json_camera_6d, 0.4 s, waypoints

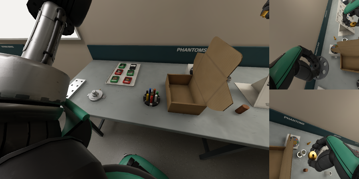R 360 -207 234, 7 69 72, 62 -60 51, 22, tips 16 28 124, 24 65 125, 7 65 125, -10 43 55, -22 42 50. L 125 -382 287, 8 69 72, -90 37 -25, 17, tips 15 -30 124, 24 -63 125, 6 -62 125, -10 -43 56, -22 -42 51. Base. Head 33 40. Camera 1293, -7 -69 -72
{"right": {"position": [0.360, -0.207, 0.234], "rotation": [-0.783, -0.413, 0.466, 0.619, -0.597, 0.511], "gripper": 0.022, "thumb": [0.016, 0.028, 0.124], "index": [0.024, 0.065, 0.125], "middle": [0.007, 0.065, 0.125], "ring": [-0.010, 0.043, 0.055], "little": [-0.022, 0.042, 0.050]}, "left": {"position": [0.125, -0.382, 0.287], "rotation": [0.439, 0.626, -0.644, -0.895, 0.366, -0.254], "gripper": 0.017, "thumb": [0.015, -0.030, 0.124], "index": [0.024, -0.063, 0.125], "middle": [0.006, -0.062, 0.125], "ring": [-0.010, -0.043, 0.056], "little": [-0.022, -0.042, 0.051]}, "base": [0.000, 0.000, 0.000], "head": [0.576, 0.698]}

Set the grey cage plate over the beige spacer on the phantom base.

{"right": {"position": [0.361, -0.207, 0.234], "rotation": [-0.783, -0.414, 0.465, 0.619, -0.597, 0.510], "gripper": 0.007, "thumb": [0.016, 0.044, 0.119], "index": [0.023, 0.057, 0.123], "middle": [0.006, 0.058, 0.123], "ring": [-0.010, 0.044, 0.055], "little": [-0.021, 0.041, 0.051]}, "left": {"position": [0.126, -0.381, 0.287], "rotation": [0.439, 0.627, -0.644, -0.895, 0.366, -0.254], "gripper": 0.002, "thumb": [0.017, -0.046, 0.120], "index": [0.023, -0.054, 0.122], "middle": [0.006, -0.054, 0.122], "ring": [-0.011, -0.044, 0.055], "little": [-0.022, -0.042, 0.051]}, "base": [-0.035, 0.066, 0.067], "head": [0.575, 0.698]}
